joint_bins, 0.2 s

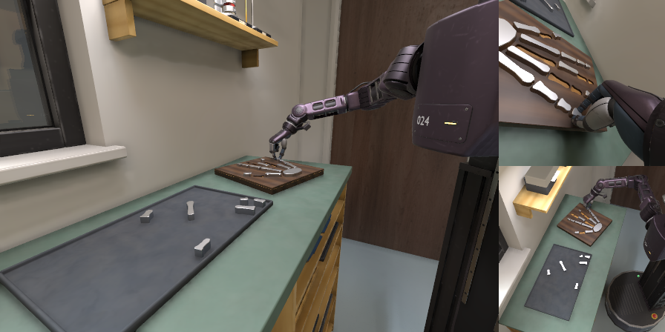R joints 115 109 -126 88 110 -47 -47, 332 -533 37, 4 1 -100, 97 25 4, 1, tips 14 30 105, 13 49 106, 5 37 58, -8 35 52, -18 34 47. Torso joints 630. Base. Camera 456 416 260, -1 -97 -26, -100 1 -2

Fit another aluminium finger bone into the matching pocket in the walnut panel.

128 128 127 128 128 128 128 0 127 126 128 128 129 128 128 128 128 128 128 128 128 128 128 128 128 128 128
